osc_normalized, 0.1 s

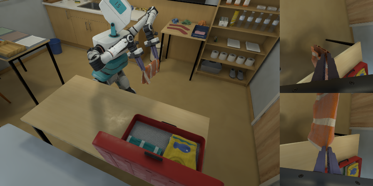R 451 -103 270, 50 9 -86, 86 0 51, 7. L 452 111 271, 50 -9 -86, 87 0 50, 7. Base. Camera 990 -973 968, -40 61 -69, 82 57 3

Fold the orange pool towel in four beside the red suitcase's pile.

[0.000, 0.000, 0.000, 0.000, 0.000, 0.000, 0.93, 0.000, 0.000, 0.000, 0.000, 0.000, 0.000, 0.92, 0.000, 0.000, 0.063]
